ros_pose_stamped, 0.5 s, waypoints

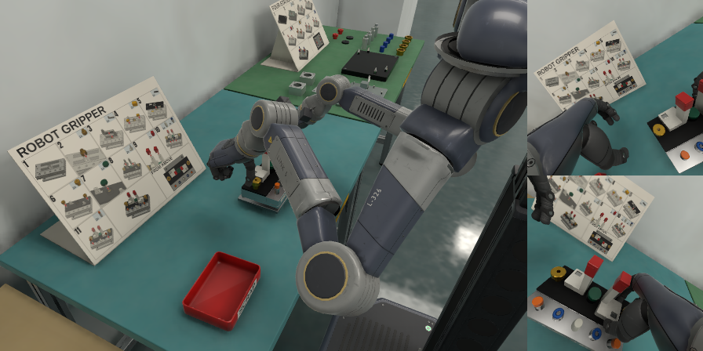R 464 -47 93, 0 15 -99, 100 -1 0, 32, tips 15 22 124, 23 70 126, 6 70 125, -9 40 59, -21 40 54. L 485 155 156, 0 -15 -99, -100 1 0, 50, tips 15 -15 124, 24 -79 125, 7 -79 125, -10 -40 66, -21 -39 59. Base. Camera 125 748 701, 35 -71 -62, -90 -44 1
right_pose: {position: {x: 0.4643, y: -0.0473, z: 0.0933}, orientation: {x: -0.708, y: -0.702, z: -0.054, w: 0.054}}
right_gripper: {position: 0.0324}
right_thumb: {thumb_x: 0.0148, thumb_y: 0.0222, thumb_z: 0.1242}
right_index: {index_x: 0.0232, index_y: 0.0695, index_z: 0.1256}
right_middle: {middle_x: 0.0058, middle_y: 0.0696, middle_z: 0.1251}
right_ring: {ring_x: -0.0095, ring_y: 0.0397, ring_z: 0.0591}
right_little: {little_x: -0.0211, little_y: 0.0398, little_z: 0.0536}
left_pose: {position: {x: 0.4855, y: 0.1553, z: 0.1560}, orientation: {x: 0.703, y: -0.707, z: 0.053, w: 0.055}}
left_gripper: {position: 0.0495}
left_thumb: {thumb_x: 0.0150, thumb_y: -0.0146, thumb_z: 0.1243}
left_index: {index_x: 0.0237, index_y: -0.0792, index_z: 0.1254}
left_middle: {middle_x: 0.0065, middle_y: -0.0790, middle_z: 0.1253}
left_ring: {ring_x: -0.0099, ring_y: -0.0403, ring_z: 0.0664}
left_little: {little_x: -0.0213, little_y: -0.0393, little_z: 0.0593}
base: {forward: 0.0000, left: 0.0000, turn_left: 0.000}

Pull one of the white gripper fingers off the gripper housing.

right_pose: {position: {x: 0.4642, y: -0.0484, z: 0.1091}, orientation: {x: -0.705, y: -0.705, z: -0.054, w: 0.054}}
right_gripper: {position: 0.0182}
right_thumb: {thumb_x: 0.0171, thumb_y: 0.0467, thumb_z: 0.1172}
right_index: {index_x: 0.0218, index_y: 0.0568, index_z: 0.1226}
right_middle: {middle_x: 0.0054, middle_y: 0.0579, middle_z: 0.1212}
right_ring: {ring_x: -0.0105, ring_y: 0.0415, ring_z: 0.0566}
right_little: {little_x: -0.0212, little_y: 0.0411, little_z: 0.0519}
left_pose: {position: {x: 0.4852, y: 0.1552, z: 0.1558}, orientation: {x: 0.703, y: -0.707, z: 0.053, w: 0.055}}
left_gripper: {position: 0.0489}
left_thumb: {thumb_x: 0.0151, thumb_y: -0.0141, thumb_z: 0.1244}
left_index: {index_x: 0.0238, index_y: -0.0798, index_z: 0.1254}
left_middle: {middle_x: 0.0068, middle_y: -0.0791, middle_z: 0.1254}
left_ring: {ring_x: -0.0099, ring_y: -0.0404, ring_z: 0.0666}
left_little: {little_x: -0.0208, little_y: -0.0387, little_z: 0.0598}
base: {forward: -0.0001, left: -0.0001, turn_left: 0.000}
